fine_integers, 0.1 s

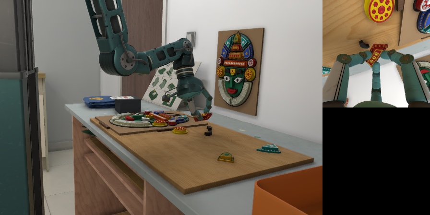R 475 164 93, 50 21 -84, 45 77 46, 23, tips 0 -21 152, 17 10 152, -16 9 152. Base. Camera 67 -801 302, 25 95 -18, 97 -25 3
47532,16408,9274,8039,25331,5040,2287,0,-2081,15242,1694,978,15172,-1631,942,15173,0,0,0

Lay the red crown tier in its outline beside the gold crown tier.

46914,19999,9225,2963,26738,3860,807,0,-1422,14993,1394,578,15072,-1205,427,14886,-9,-1,4
